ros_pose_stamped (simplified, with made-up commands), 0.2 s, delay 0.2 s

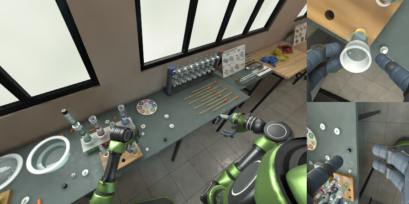R 391 -433 1109, 37 17 -91, -83 -38 -41, 41, tips 0 -29 145, 12 28 147, -12 28 147. L 461 45 920, -6 5 -100, 71 -70 -8, 49, tips 0 34 146, 12 -32 147, -12 -32 146. Base. Camera 111 -16 1692, 66 -12 -74, -18 -98 0
right_pose: {position: {x: 0.3907, y: -0.4328, z: 1.1086}, orientation: {x: -0.822, y: 0.529, z: -0.113, w: 0.177}}
right_gripper: {position: 0.0405}
right_thumb: {thumb_x: 0.0000, thumb_y: -0.0293, thumb_z: 0.1452}
right_index: {index_x: 0.0115, index_y: 0.0284, index_z: 0.1470}
right_middle: {middle_x: -0.0115, middle_y: 0.0282, middle_z: 0.1468}
left_pose: {position: {x: 0.4612, y: 0.0451, z: 0.9204}, orientation: {x: -0.922, y: -0.386, z: 0.017, w: 0.035}}
left_gripper: {position: 0.0487}
left_thumb: {thumb_x: 0.0000, thumb_y: 0.0337, thumb_z: 0.1458}
left_index: {index_x: 0.0115, index_y: -0.0319, index_z: 0.1466}
left_middle: {middle_x: -0.0115, middle_y: -0.0323, middle_z: 0.1464}
base: {forward: 0.0000, left: 0.0000, turn_left: 0.000}

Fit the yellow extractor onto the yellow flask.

right_pose: {position: {x: 0.3908, y: -0.4329, z: 1.1085}, orientation: {x: -0.822, y: 0.529, z: -0.113, w: 0.176}}
right_gripper: {position: 0.0408}
right_thumb: {thumb_x: 0.0000, thumb_y: -0.0300, thumb_z: 0.1451}
right_index: {index_x: 0.0115, index_y: 0.0285, index_z: 0.1469}
right_middle: {middle_x: -0.0115, middle_y: 0.0283, middle_z: 0.1467}
left_pose: {position: {x: 0.4616, y: 0.0452, z: 0.9161}, orientation: {x: -0.922, y: -0.386, z: 0.016, w: 0.034}}
left_gripper: {position: 0.0431}
left_thumb: {thumb_x: 0.0000, thumb_y: 0.0293, thumb_z: 0.1454}
left_index: {index_x: 0.0115, index_y: -0.0279, index_z: 0.1466}
left_middle: {middle_x: -0.0115, middle_y: -0.0281, middle_z: 0.1462}
base: {forward: 0.0001, left: -0.0001, turn_left: 0.000}
